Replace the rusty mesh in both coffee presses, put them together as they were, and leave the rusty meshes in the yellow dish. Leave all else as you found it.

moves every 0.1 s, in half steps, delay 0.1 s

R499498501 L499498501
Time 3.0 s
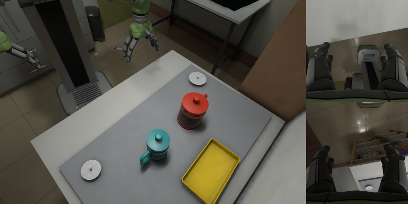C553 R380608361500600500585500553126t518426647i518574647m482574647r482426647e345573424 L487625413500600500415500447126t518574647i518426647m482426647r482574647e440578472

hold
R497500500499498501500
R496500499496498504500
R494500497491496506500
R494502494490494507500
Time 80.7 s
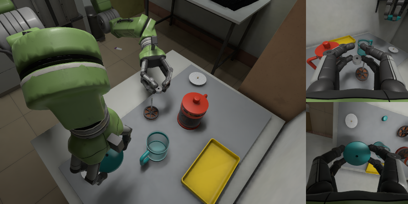C553 R474593283500600500549500587054t519465646i518535646m482535646r482464646e425556337 L507606346524524406403500475011t518514645i518487645m482483647r482518646e446617460

L563510551500470500500
L559528546500472500500
L553544541500474500500
L543560533500480500500
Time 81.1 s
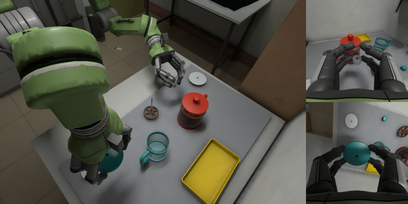C553 R474593283500600500549500587054t519465646i518535646m482535646r482464646e425556337 L522612357545524414411500454011t518514645i518487645m482483647r482518646e442618464

L533568526500484500500
L528568523500486500500
L524566519501488499500
L517556514500492497500
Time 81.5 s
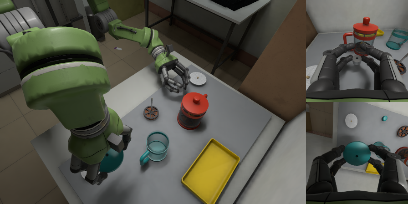C553 R474593283500600500549500587054t519465646i518535646m482535646r482464646e425556337 L529625362553525419416500446011t518514645i518487645m482483647r482518646e441620466

Rt499507499i501488498m501489499r501513498 L510546510500494500500
L504532507
L500520503
L499508501
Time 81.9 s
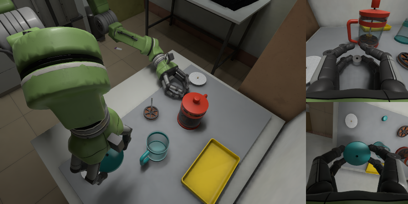C553 R474593283500600500549500587055t518465646i518535646m482535646r482464646e425556337 L531634363555525421418500443011t518514645i518487645m482483647r482518646e440622466

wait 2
Lt500501500i500499500m500506498r500495498
Lt500504501i500495501m500501499r500499499
Lt500508502i500490502m500495500r500505500
Lt500509501i500490502m500493500r500506500
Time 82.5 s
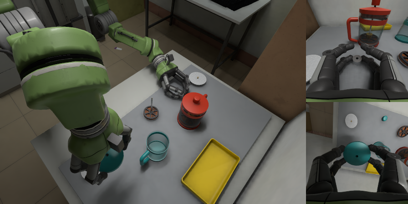C553 R474593283500600500549500587055t518465646i518535646m482535646r482464646e425556337 L531635363556525421418500443016t518517646i518484645m482482647r482519646e440623466

Li500493501m500493500r500506500
Lm500496500r500503500
hold
hold
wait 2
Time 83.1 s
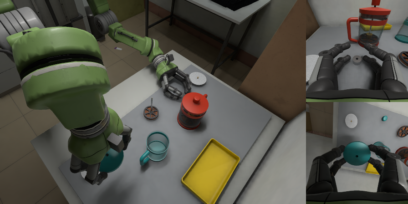C553 R474593283500600500549500587055t518465646i518535646m482535646r482464646e425556337 L531635363556525421418500443032t518524646i518476647m482475647r482524646e440623466

L499484501t500506500i500494500m500494500r500506500
L497470500t500511500i500488500m500489500r500512500
L484460498499504499500t500516500i500484500m500484500r500516500
L470462495499510499500t500514500i500485500m500486500r500514500
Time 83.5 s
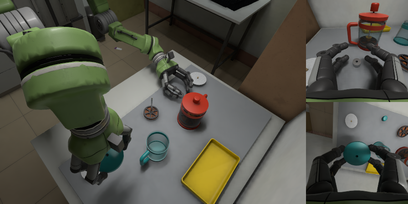C553 R474593283500600500549500587055t518465646i518535646m482535646r482464646e425556337 L530631363555524420418500443048t518532646i518469647m482468647r482532647e440622466

L451476489500518500500
L432492485500524500500r500505500
L423500483500528500500
L421500482500530500500
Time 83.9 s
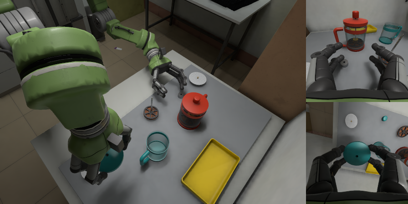C553 R474593283500600500549500587055t518465646i518535646m482535646r482464646e425556337 L518627360544524413411500455071t518543646i518457647m482457647r482543647e438621469

L420500480500530500500
L424502479500530500500
L443506469499528501500
L464512460499524501500
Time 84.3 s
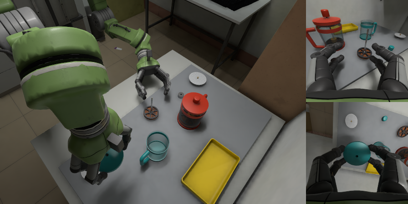C553 R474593283500600500549500587055t518465646i518535646m482535646r482464646e425556337 L501627355524525406403500475071t518544646i518456647m482457647r482543647e436622472

L485514459500516500500
L501512469500510500500
L503506483
L500500497
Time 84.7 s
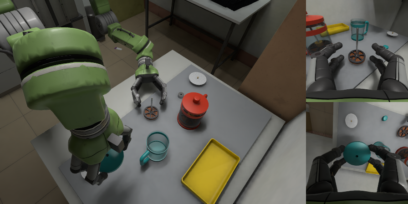C553 R474593283500600500549500587055t518465646i518535646m482535646r482464646e425556337 L498630347514524404401500486071t518544646i518456647m482457647r482543647e440624467

hold
hold
L500504494t500499500r500499500
L500508486t500495500i500507500m500507500r500493500
